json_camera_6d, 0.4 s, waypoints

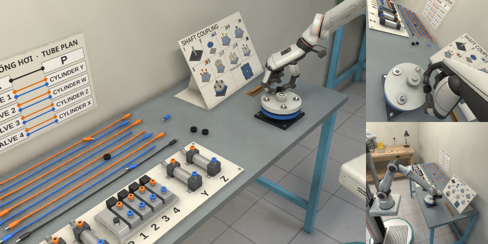R 376 -118 1585, 4 83 56, -100 -1 8, 10, tips 12 43 154, 39 86 156, 9 63 99, -14 59 88, -31 59 79. Base. Camera 880, -4 -83 -56
{"arm": {"position": [0.376, -0.118, 1.585], "rotation": [-0.069, 0.560, -0.825, -0.997, -0.006, 0.079], "gripper": 0.010, "thumb": [0.012, 0.043, 0.154], "index": [0.039, 0.086, 0.156], "middle": [0.009, 0.063, 0.099], "ring": [-0.014, 0.059, 0.088], "little": [-0.031, 0.059, 0.079]}, "base": [0.000, 0.000, 0.000]}

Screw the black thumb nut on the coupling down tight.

{"arm": {"position": [0.377, -0.119, 1.585], "rotation": [-0.070, 0.560, -0.825, -0.997, -0.006, 0.080], "gripper": 0.000, "thumb": [0.017, 0.054, 0.152], "index": [0.036, 0.075, 0.153], "middle": [0.009, 0.063, 0.099], "ring": [-0.014, 0.059, 0.087], "little": [-0.030, 0.059, 0.078]}, "base": [0.000, 0.000, 0.000]}
